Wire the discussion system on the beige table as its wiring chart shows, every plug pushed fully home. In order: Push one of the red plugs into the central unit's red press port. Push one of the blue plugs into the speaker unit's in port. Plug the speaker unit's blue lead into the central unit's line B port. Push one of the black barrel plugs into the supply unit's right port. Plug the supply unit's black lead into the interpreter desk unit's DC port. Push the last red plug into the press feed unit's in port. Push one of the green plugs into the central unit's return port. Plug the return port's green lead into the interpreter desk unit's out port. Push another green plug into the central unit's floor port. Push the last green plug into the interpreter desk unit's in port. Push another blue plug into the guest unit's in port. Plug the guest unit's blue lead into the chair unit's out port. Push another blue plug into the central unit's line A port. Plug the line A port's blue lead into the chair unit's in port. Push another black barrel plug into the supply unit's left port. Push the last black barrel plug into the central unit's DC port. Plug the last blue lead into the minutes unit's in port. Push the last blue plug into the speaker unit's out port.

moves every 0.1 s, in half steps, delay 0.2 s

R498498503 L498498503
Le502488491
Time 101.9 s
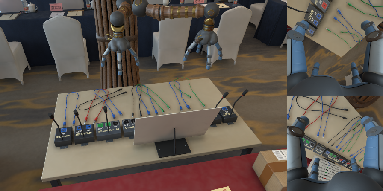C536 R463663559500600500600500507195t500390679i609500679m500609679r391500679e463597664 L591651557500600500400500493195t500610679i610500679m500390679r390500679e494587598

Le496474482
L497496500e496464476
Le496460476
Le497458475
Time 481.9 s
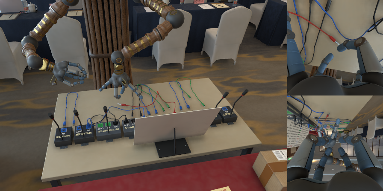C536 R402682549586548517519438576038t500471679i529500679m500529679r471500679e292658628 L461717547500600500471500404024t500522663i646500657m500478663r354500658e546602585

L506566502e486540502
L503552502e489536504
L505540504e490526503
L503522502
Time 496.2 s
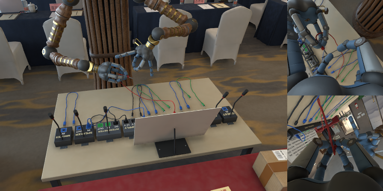C536 R469688566597521489522404519009t500485678i515500678m501514677r487499677e322682640 L483683582444582489480500598025t500522663i646500658m500478662r355500657e591638669

B500543501
R503498502 B500550500
B500554500
B500558501
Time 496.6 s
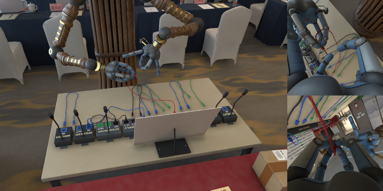C536 R486689569597521489523404519009t500485678i515500678m501514677r487499677e340682643 L500683585444582488480500598025t500522663i646500658m500478662r355500657e609638673

B500560501
Rt500518489i478499486r524505484 L500498503 B500560501
B500559501
B500556501
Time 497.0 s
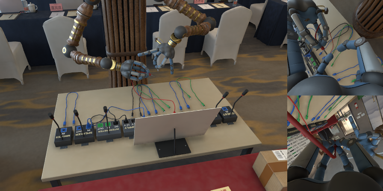C536 R512688574597521489523404519009t500485678i515500678m501514677r487499677e366682648 L526683590444582488480500598025t500522663i646500658m500478662r355500657e635638679

B500551500
B500544500
B500536500
B500527501
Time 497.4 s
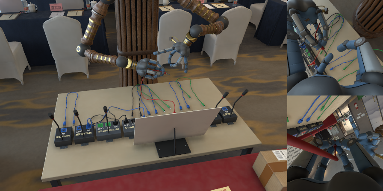C536 R536688579597521489523404519009t500485678i515500678m501514677r487499677e388682652 L550683595444582488480500598025t500522663i646500658m500478662r355500657e657638683

Ri479499487m493474481 B500517501
B500507500
hold
hold
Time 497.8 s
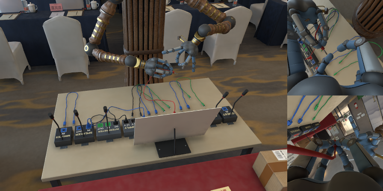C536 R547688581597521489523404519009t500485678i515500678m500514677r487499677e396682654 L561683597444582488479500598025t500522663i646500658m500478662r355500657e665638685

hold
hold
Ri480499488m493473481r525505483
hold
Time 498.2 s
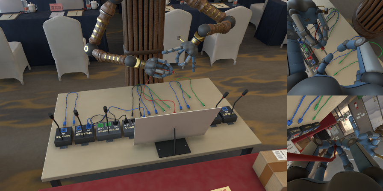C536 R546688581597521489523404519009t500486678i515500678m500514677r487499677e396682654 L560683597444582488479500598025t500522663i646500658m500478662r355500657e665638685

hold
hold
R509496482507504513500 L524502501493512492500
R521492461515508527500e550516456 L552506502487524484500
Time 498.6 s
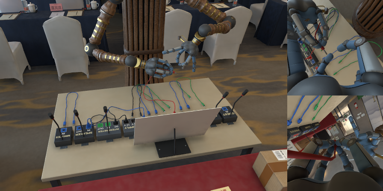C536 R546688581597521489523404519009t500486678i515500678m500514677r487499677e396682654 L560683597444582488479500598025t500522663i646500658m500478662r355500657e665638685

R527492453516510531500t499520486i477499485m493469477r529505479e572524455 L563508501485528483500
R524494453515512530500t499522484i473499482m493466474r532505476e591530465 L563508501487528484500
R518494461513512526500t499525483i470499479m494463471r535505473e586524471 L552506502488524486500
R514494470511510521500t499525482i469499478m494463469r536505472e566510465 L540504504491520488500
